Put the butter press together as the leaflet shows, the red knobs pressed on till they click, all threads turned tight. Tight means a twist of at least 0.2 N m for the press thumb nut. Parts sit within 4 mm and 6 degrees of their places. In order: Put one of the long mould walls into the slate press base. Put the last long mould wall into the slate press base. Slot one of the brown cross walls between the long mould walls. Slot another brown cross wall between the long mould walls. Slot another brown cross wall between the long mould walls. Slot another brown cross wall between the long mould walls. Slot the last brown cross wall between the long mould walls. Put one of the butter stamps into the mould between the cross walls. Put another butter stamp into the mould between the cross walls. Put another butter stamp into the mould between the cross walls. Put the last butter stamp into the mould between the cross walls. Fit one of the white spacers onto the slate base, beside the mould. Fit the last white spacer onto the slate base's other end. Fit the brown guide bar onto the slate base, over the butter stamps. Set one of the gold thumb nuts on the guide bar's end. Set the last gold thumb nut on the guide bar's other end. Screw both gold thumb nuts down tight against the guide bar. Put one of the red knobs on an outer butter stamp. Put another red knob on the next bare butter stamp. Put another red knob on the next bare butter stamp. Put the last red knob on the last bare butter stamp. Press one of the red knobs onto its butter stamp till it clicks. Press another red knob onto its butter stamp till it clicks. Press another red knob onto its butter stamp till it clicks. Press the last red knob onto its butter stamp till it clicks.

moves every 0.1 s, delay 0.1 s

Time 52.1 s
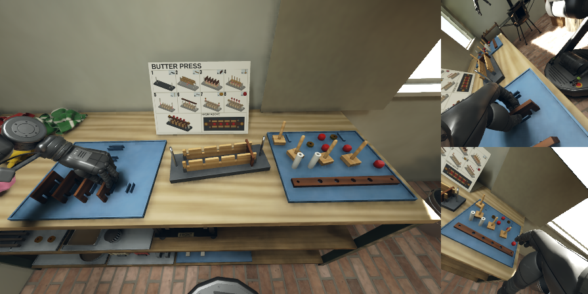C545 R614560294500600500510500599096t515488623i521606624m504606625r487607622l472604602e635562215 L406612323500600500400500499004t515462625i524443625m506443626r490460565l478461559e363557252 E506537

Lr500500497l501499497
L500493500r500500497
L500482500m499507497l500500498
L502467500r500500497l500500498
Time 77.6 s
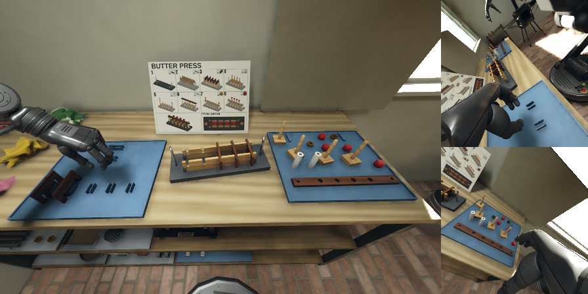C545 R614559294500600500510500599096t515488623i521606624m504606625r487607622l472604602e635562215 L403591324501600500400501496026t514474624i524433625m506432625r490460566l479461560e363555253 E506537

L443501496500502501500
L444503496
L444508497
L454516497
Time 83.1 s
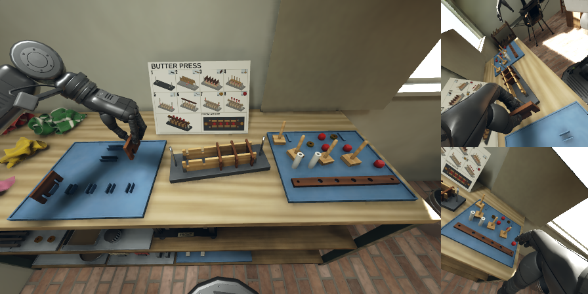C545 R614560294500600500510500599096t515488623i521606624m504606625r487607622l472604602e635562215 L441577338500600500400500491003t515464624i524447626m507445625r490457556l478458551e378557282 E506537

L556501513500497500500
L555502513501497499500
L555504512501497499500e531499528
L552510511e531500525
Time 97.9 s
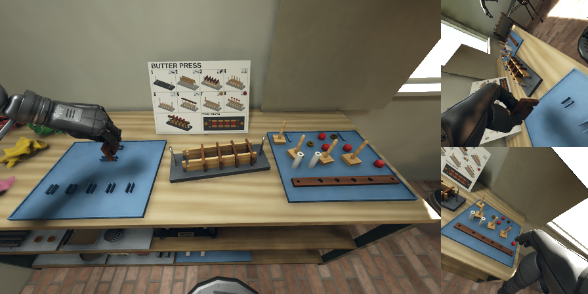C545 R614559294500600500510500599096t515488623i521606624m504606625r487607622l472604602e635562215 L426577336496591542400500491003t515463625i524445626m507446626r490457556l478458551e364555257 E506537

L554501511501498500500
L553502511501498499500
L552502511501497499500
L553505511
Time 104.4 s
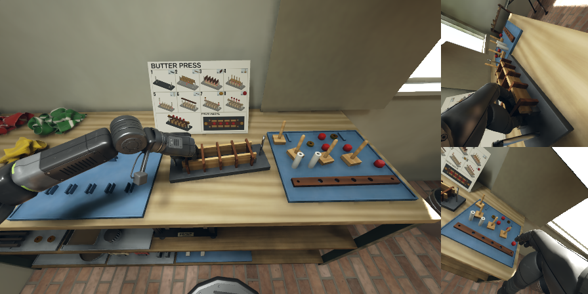C545 R614560294500600500510500599096t515488623i521606624m504606625r487607622l472604602e635562215 L468608345495589545401500489009t515467625i523443625m507443626r490457556l478459551e380571282 E506537

Lt500507500i501486501r500502506l500502505
Lt500504500i501487500r500501504
Li501492500l500500502
Rr500499500 Lr500502503l501500502
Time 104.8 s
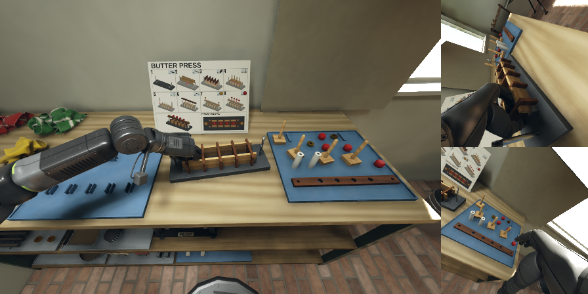C545 R614559294500600500510500599096t515488623i521606624m504606625r487607622l472604602e635562215 L468609345495589545401500489028t515474624i523429625m507433625r490459561l478461556e380571282 E506537

Ri501500500m501500500r500482501l500495503 Li501498501r500502503
Ri502500500r501452490l503467506 Li501500501r500501503
Ri502500500m502500500r502438461l507440489 Li501501501r500500502l500500502
Rr502456449l507443460 Li501502500
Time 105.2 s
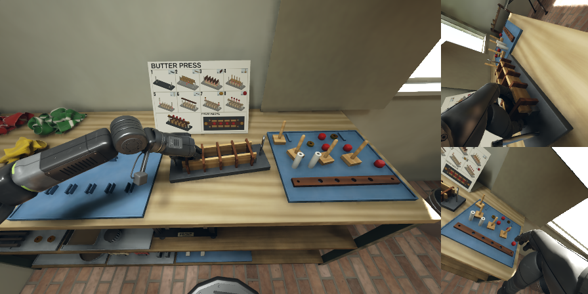C545 R614559294500600500510500599096t515488623i522605624m505606625r488571618l474583609e635562215 L468609345495589545401500489029t515474624i523427626m507432625r490461564l479461557e380571282 E506537

Rl502471455 Li501503500r500499501l500500502
Rr501498481 Li501503500r500499501
Rl501501489 Li501503500
R498499501t500502501i501495501m500498500r500500495l501500495 L500498498i501503499
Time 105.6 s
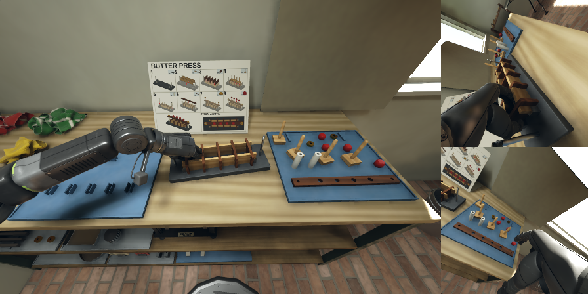C545 R614560294500600500510500599096t515488623i523606624m506606625r490540569l478539563e634562215 L468608345495589545401500489028t515474624i524429626m507432625r490460565l479461559e380571282 E506537

R488499515500499500500t500507501i501489501m500492500 L500488498i501503499
R476499533500497500500t500511501i500486501m500488500r500500499l500500499 L499474498i501503499
R469499543500496500500t500513501i500488500m500488500 L497457498i500502500
R468500545501496500500t500512500i500489500m500488500 L494448498i499501500e498477504
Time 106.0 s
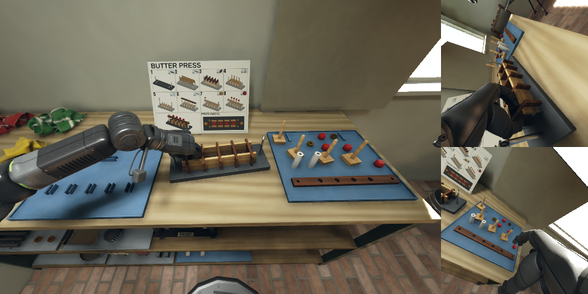C545 R608560303500600500507500600083t515497624i524592626m506597625r490540566l479539560e635546217 L468602344495589545401500489027t515474624i525433625m507432625r490460566l479461560e380568284 E506537

R468500546501497500500t500512500i500489500m500488500 L487444497i499500501
R468500546501497500500t500512500i500488500m500488500 L480447494500499500500
R468499546501496501500t500512500i500489500m500488500 L474455493499496499500
R468499545501496501500t500511500i500488500m500488500e479464541 L472463492498491498500
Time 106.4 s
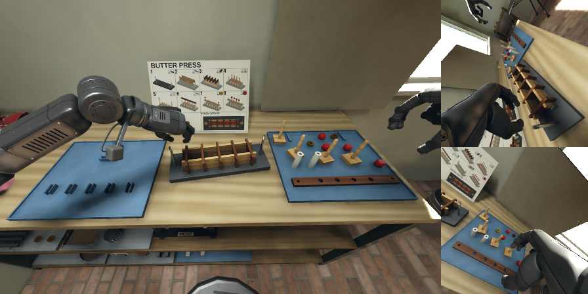C546 R597560319501600499503501600057t515510624i524580626m506584625r490540566l479539560e630526225 L463583343495589545401500489026t515474624i524433626m507432625r490460566l479461560e378561283 E506537

R469499545502497500500t500510500i500494500m500488500e478473544 L475474494497486496500
R469500545502497500500t500508500i500495500m500495500e475477544 L482483495497483495500
R468500546501496501500t500503500m500496500e472481545 L486489496496481495500
R468501546501496501500t500499500m500499500e471487545 L486491496496481495500
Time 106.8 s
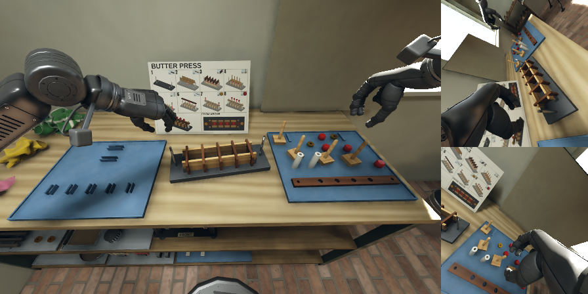C545 R583561340500600499497501600031t515523625i524569626m506570625r490540566l479539560e618511248 L453571341492591540405505469026t515474624i524433626m507432625r490460566l479461560e374556276 E506537

R469501546501496500500t500506499i500496499m500495499r500500499l500500499e471493545 L484490496496481495500
R469502545501495500500t500502500i500500499m500499500r500501500l501500500e472502545 L484490494496482496500
R469505544501495500500i500501500e474512545 L483490494497482496500
R470509543501495501500 L482491495497482496500
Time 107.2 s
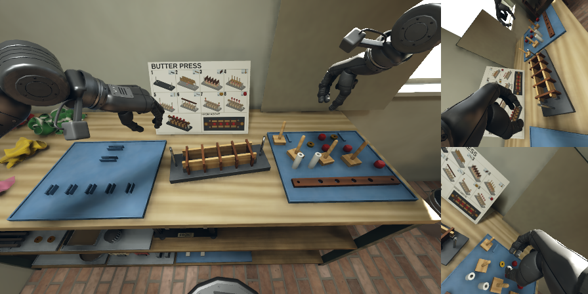C545 R570562359500600499491501600026t515526624i524567625m506567625r490540566l479539559e606511267 L447568339488594531417508444026t515474624i524433626m507432625r490460566l479461560e371554272 E506537

R479510532501496501500 L485493496497486496500
R487509519e490515520 L490496496498490497500
R492507511e498520515 L493496496499493499500
R493507510501500500500e500526516 L494496497499494499500
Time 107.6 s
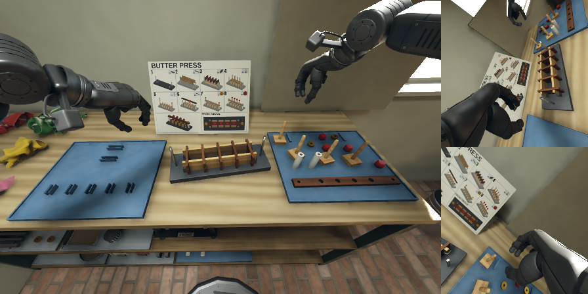C546 R562566370500600499486501599028t515525625i524568625m506568625r490541566l479539560e601517276 L441566337488596526430510430026t515474624i524433626m507432625r490460566l479461560e370553269 E506537

R492508511e500533518 L494497498499495499500
R491509511e501544520 L493497498499495499500e499500497
R495518509e501545517 L490496496498492498500e497498494
R499533506e502529508 L483494494497487496500
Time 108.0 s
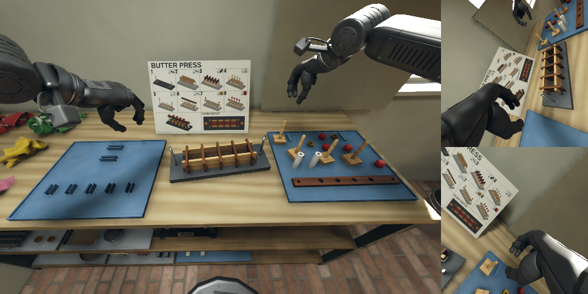C546 R559569375500600500486500599028t515525625i524568625m506568625r490541566l479539560e601528282 L438565336487596524435510425026t515474624i524433626m507432625r490460566l479461560e369553268 E506537

R500544502e501511503 L478494493497483496500
R499542500e501504500 L476492493497481496500
R500532499e500503501 L477493493496481495500
R500518499 L478494494496481495500
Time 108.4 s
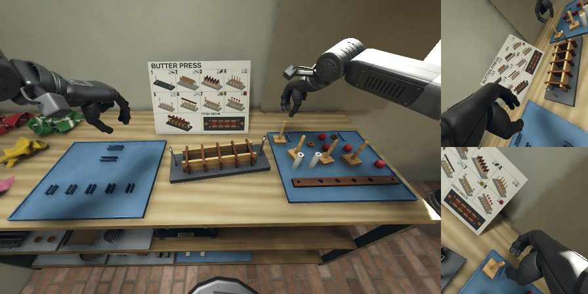C546 R558586377500600500486500599028t515525625i524568625m506568625r490541566l479539560e602537284 L429563334489598516456510411026t515474624i524433626m507432625r490460566l479461560e366552262 E506537

L479495494496481496500
R500500499 L480495494496481496500
L481495495496481495500
L482496495496481495500
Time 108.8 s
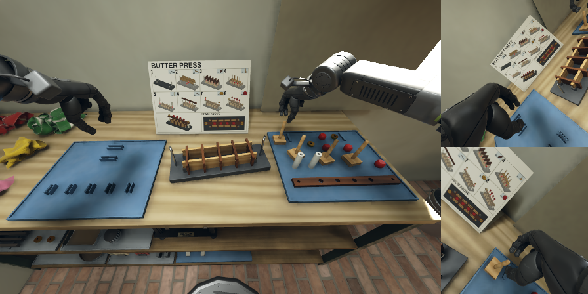C546 R558589377500600500486500599028t515525625i524568625m506568625r490541566l479539560e602537284 L421561332492599509479507402026t515474624i524433626m507432625r490460566l479461560e366551259 E506537

R501499499 L482496495496481495500
L480496494496480495500
L476500493497482496500
L472511491
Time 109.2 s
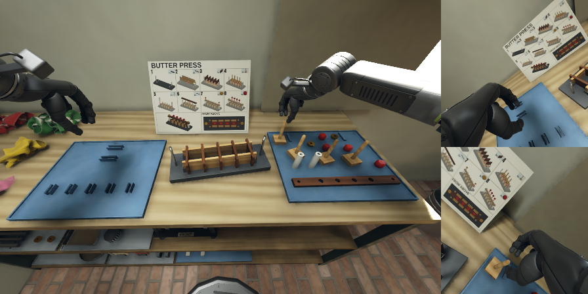C546 R558589377500600500486500599028t515525625i524568625m506568625r490541566l479539560e602537284 L413560330498600502507502400026t515474624i524433626m507432625r490460566l479461560e365551258 E506537

L475516492499497500500
L486511494
L496503498
hold
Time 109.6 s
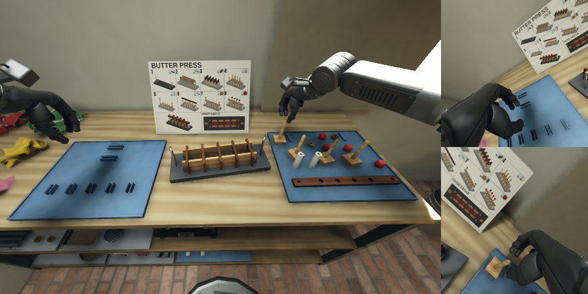C546 R558589377500600500486500599028t515525625i524568625m506568625r490541566l479539560e602537285 L404565327500600500516500401026t515474624i524433626m507432625r490460566l479461560e363551248 E506537

hold
hold
L500498498
hold
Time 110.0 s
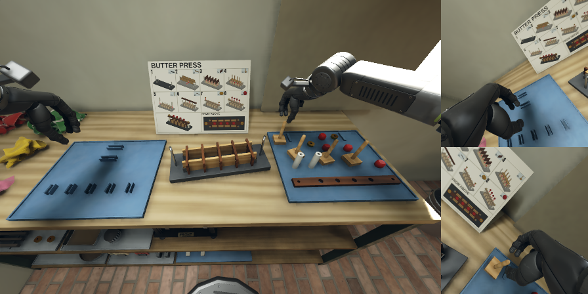C546 R558589377500600500486500599028t515525625i524568625m506568625r490541566l479539560e602537284 L404565327500600500516500401026t515474624i524433626m507432625r490460566l479461560e362551248 E506537

hold
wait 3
R502498498 L503498498
hold
hold
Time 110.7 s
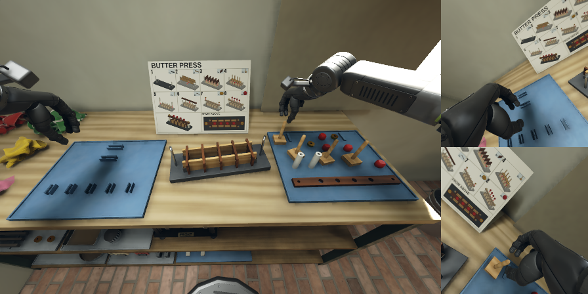C546 R559589377500600500486500599028t515525625i524568625m506568625r490541566l479539560e602537284 L404565327500600500516500401026t515474624i524433626m507432625r490460566l479461560e362551248 E506537

hold
R501509499
R501519499e499502501
R502524498500501500500e498499501
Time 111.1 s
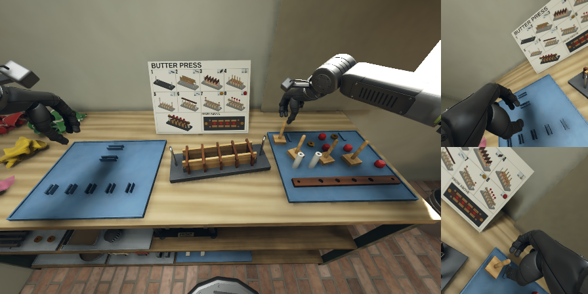C546 R559592377500600500486500599028t515525625i524568625m506568625r490541566l479539560e602537284 L404565327500600500516500401026t515474624i524433626m507432625r490460566l479461560e362551248 E506537

R502520498501501500500t500503500i500497500m500497500e499499500
R502513497t500505500i500495500m500495500e500500500
Rt500505500i500495500m500495500
Rt500505500i500495500m500495500 L501499499
